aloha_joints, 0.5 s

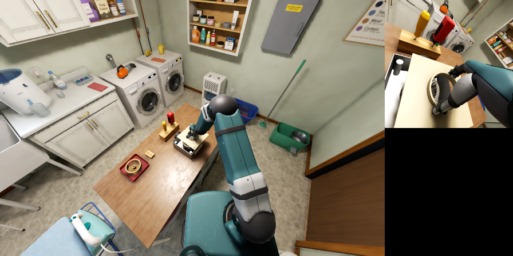R joints -19 53 104 -15 0, 605 207 147, 1 1 -100, 94 33 1, 87, tips 16 -3 125, 24 99 126, 7 99 126. Torso joints 869. Base. Camera 16 178 955, 63 4 -78, 6 -100 0
[-0.336, 0.929, 1.814, -0.261, 0.002, 0.91, 0.016, -0.003, 0.125, 0.024, 0.099, 0.126, 0.007, 0.099, 0.126, 0.869, 0.000, 0.000, 0.000]

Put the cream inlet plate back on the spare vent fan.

[-0.352, 0.929, 1.816, -0.257, 0.006, 0.75, 0.018, 0.034, 0.125, 0.023, 0.078, 0.128, 0.006, 0.080, 0.124, 0.869, 0.000, 0.000, 0.000]
